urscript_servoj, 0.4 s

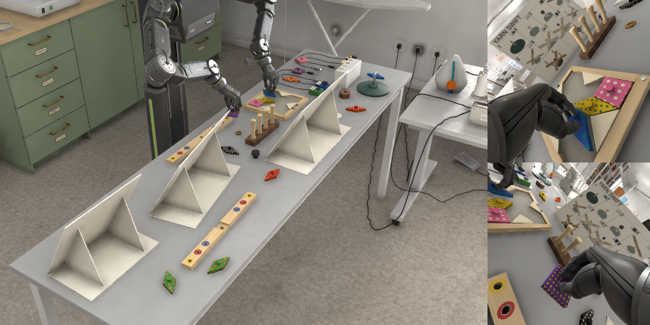R joints 62 52 -111 132 8 -62 81, 353 -109 114, 0 0 -100, 91 42 0, 8, tips 12 29 105, 20 48 105, 5 50 105, -8 35 51, -18 34 46. L joints 34 69 -89 125 0 -43 72, 343 213 60, 0 0 -100, -93 37 0, 8, tips 13 -26 104, 20 -45 105, 6 -49 105, -8 -34 51, -18 -34 46. Torso joints 843. Base. Camera 1511 -1820 1249, -45 69 -56, 84 54 -1
servoj([1.0870, 0.9007, -1.9421, 2.3122, 0.1373, -1.0879, 1.4175]) # right
rq_move(231) # right
set_thumb([0.012, 0.029, 0.105]) # right
set_index([0.020, 0.048, 0.105]) # right
set_middle([0.005, 0.050, 0.105]) # right
set_ring([-0.008, 0.035, 0.051]) # right
set_little([-0.018, 0.034, 0.046]) # right
servoj([0.5976, 1.2007, -1.5578, 2.1810, -0.0032, -0.7578, 1.2614]) # left
rq_move(229) # left
set_thumb([0.013, -0.026, 0.104]) # left
set_index([0.020, -0.045, 0.105]) # left
set_middle([0.006, -0.049, 0.105]) # left
set_ring([-0.008, -0.034, 0.051]) # left
set_little([-0.018, -0.034, 0.046]) # left
set_torso([0.843])
set_base([0.000, 0.000, 0.0000])

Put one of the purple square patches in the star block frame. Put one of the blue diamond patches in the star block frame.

rq_move(255) # right
set_thumb([0.012, 0.035, 0.103]) # right
set_index([0.020, 0.046, 0.105]) # right
set_middle([0.005, 0.046, 0.104]) # right
set_little([-0.017, 0.034, 0.047]) # right
servoj([0.6253, 1.2003, -1.5788, 2.1535, 0.0362, -0.6800, 1.1702]) # left
rq_move(255) # left
set_thumb([0.013, -0.030, 0.103]) # left
set_index([0.019, -0.044, 0.104]) # left
set_middle([0.006, -0.046, 0.104]) # left
set_ring([-0.008, -0.034, 0.052]) # left
set_little([-0.018, -0.034, 0.047]) # left
set_base([0.000, 0.000, -0.0001])
